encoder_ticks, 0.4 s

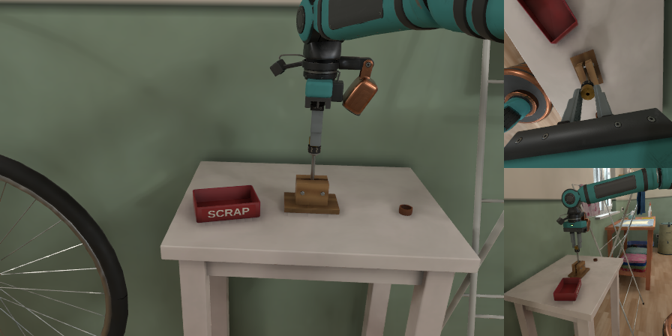R joints -38 10 89 0 81 111, 613 424 953, 1 0 -100, 96 29 0, 23. Camera -163 184 1214, 83 41 -38, 45 -90 1
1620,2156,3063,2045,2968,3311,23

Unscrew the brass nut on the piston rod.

1619,2157,3062,2046,2974,2608,0
